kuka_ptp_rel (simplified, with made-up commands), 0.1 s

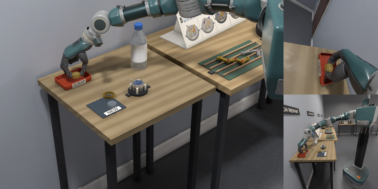R joints 75 40 -92 46 99 -36 -15, 732 -320 39, 1 0 -100, 97 26 1, 26, tips 15 26 124, 24 67 125, 6 68 125, -10 43 56, -22 42 51. Torso joints 671. Base. Camera 275 1134 946, 12 -82 -56, -99 -14 -1

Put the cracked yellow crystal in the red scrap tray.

PTP_REL {A1 -0.34, A2 -1.64, A3 1.04, A4 -3.07, A5 0.97, A6 -0.61, A7 -2.21}
GRIP(11.5)
